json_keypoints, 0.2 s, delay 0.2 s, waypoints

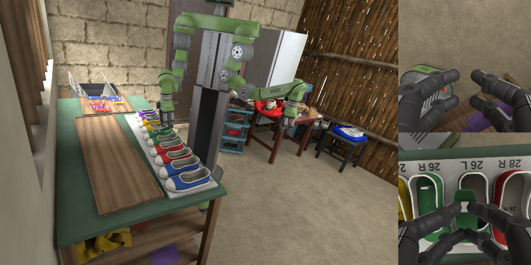R 520 -48 903, -7 5 -100, 65 76 -1, 5, tips 19 -10 146, 18 11 145, -18 5 145, -18 -5 145. L 200 565 929, 0 0 -100, 96 27 0, 12, tips 18 15 147, 18 -14 147, -18 -14 147, -18 14 147. Base. Camera 1498 451 1420, -86 -27 -44, -36 92 13
{"right": {"points": [529.0, -53.7, 1022.3, 512.1, -57.3, 902.9, 528.4, -38.4, 902.6], "thumb": [18.5, -10.3, 145.7], "index": [18.4, 10.7, 145.4], "middle": [-18.4, 5.1, 145.2], "ring": [-18.4, -5.2, 145.3]}, "left": {"points": [200.4, 564.0, 1049.4, 215.8, 568.9, 929.4, 184.5, 560.3, 929.4], "thumb": [18.4, 14.6, 146.8], "index": [18.4, -13.8, 146.6], "middle": [-18.4, -14.2, 146.7], "ring": [-18.4, 14.2, 146.7]}, "base": [0.0, 0.0, 0.000]}

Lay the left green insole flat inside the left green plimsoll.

{"right": {"points": [531.6, -32.7, 1019.1, 515.9, -32.6, 899.8, 528.9, -17.5, 899.7], "thumb": [18.5, 4.3, 138.6], "index": [18.4, -9.5, 135.2], "middle": [-18.4, -14.4, 134.2], "ring": [-18.4, 14.4, 133.7]}, "left": {"points": [200.4, 563.8, 1049.5, 215.9, 568.7, 929.5, 184.2, 560.2, 929.5], "index": [18.4, -14.1, 146.8], "middle": [-18.4, -14.5, 146.8], "ring": [-18.4, 14.6, 146.8]}, "base": [-0.2, 0.1, 0.000]}
